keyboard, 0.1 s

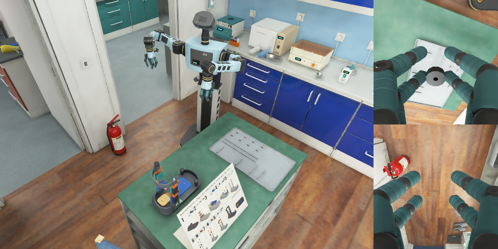R -307 1021 1879, 0 100 0, 74 0 -67, 37, tips 19 -27 132, 19 27 131, -19 27 131, -19 -27 131. L 123 935 1298, 0 100 0, 45 0 89, 20, tips 19 18 131, 19 -18 131, -19 -19 131, -19 19 131. Base. Camera 1314, 0 67 74, 100 1 0

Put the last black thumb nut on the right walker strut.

B 3 -1 0.1
